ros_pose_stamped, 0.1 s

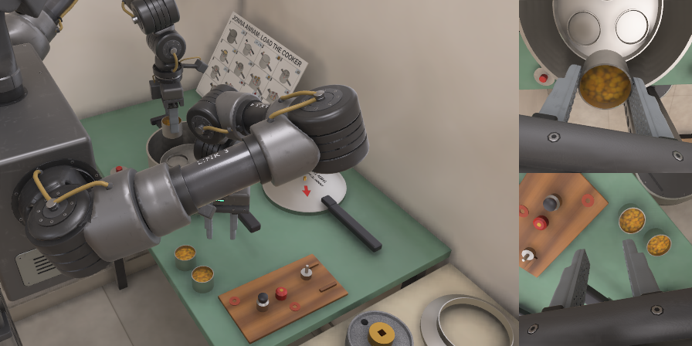R 360 -140 197, 0 0 -100, -85 53 0, 35. L 419 228 232, 0 -1 -100, -24 -97 1, 50. Base. Camera -13 -851 988, 42 66 -62, 85 -52 3
right_pose: {position: {x: 0.3598, y: -0.1397, z: 0.1967}, orientation: {x: -0.486, y: 0.874, z: 0.000, w: 0.001}}
right_gripper: {position: 0.0355}
left_pose: {position: {x: 0.4195, y: 0.2277, z: 0.2321}, orientation: {x: 0.993, y: -0.121, z: 0.000, w: 0.005}}
left_gripper: {position: 0.0496}
base: {forward: 0.0000, left: 0.0000, turn_left: 0.000}

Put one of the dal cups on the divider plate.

right_pose: {position: {x: 0.3602, y: -0.1399, z: 0.1968}, orientation: {x: -0.486, y: 0.874, z: 0.000, w: 0.001}}
left_pose: {position: {x: 0.4389, y: 0.2599, z: 0.1989}, orientation: {x: 0.993, y: -0.121, z: 0.002, w: 0.001}}
left_gripper: {position: 0.0436}
base: {forward: -0.0001, left: 0.0000, turn_left: 0.000}
